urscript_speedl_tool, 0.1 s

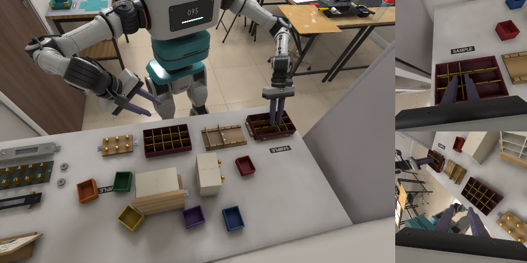R -136 521 448, 46 82 34, -66 57 -49, 44. L 398 706 541, 11 84 -53, -98 0 -20, 22. Base. Camera 744, 4 83 56, 100 -5 0

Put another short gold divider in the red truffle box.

speedl(in_tool([0.000, 0.000, 0.000, 0.00, 0.00, 0.00]), a=5) # right
rq_move(168) # right
speedl(in_tool([0.007, 0.003, -0.028, 0.00, 0.00, 0.00]), a=5) # left
rq_move(212) # left
set_base([0.000, 0.000, 0.00])
